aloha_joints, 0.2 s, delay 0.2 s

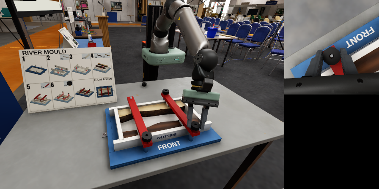R joints 16 64 13 58 -32 36 36, 804 -163 100, 41 -21 -89, -44 -90 1, 33. Torso joints 584. Base. Camera 1081 -446 437, -81 24 -53, 27 96 3
[0.281, 1.111, 0.230, 1.017, -0.561, 0.624, 0.626, 0.30, 0.584, 0.000, 0.000, 0.000]

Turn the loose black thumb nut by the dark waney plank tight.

[0.091, 1.249, -0.019, 0.708, -0.462, 0.970, 1.223, 0.21, 0.584, 0.000, 0.000, 0.000]
